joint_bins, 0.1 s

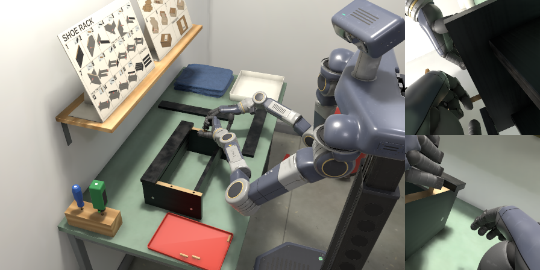R joints 64 13 -38 86 62 -56 -46, 534 -296 91, 38 35 -86, 90 9 44, 80, tips 15 -1 124, 21 95 125, 4 95 125, -13 94 121, -28 96 107. L joints 6 49 -84 70 -22 -16 -5, 580 -173 155, 93 -19 -30, 19 98 -2, 7, tips 18 -31 106, 18 -63 108, 6 -43 74, -10 -40 66, -22 -39 60. Torso joints 640. Base. Camera 205 1004 1093, 23 -75 -62, -95 -30 0

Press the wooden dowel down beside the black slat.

128 128 128 128 128 128 128 214 128 128 128 128 128 128 128 128 128 128 128 128 128 128 128 128 127 129 128 127 128 128 18 128 128 128 128 128 128 128 128 128 128 128 128 128 128 128 128 128 128 128
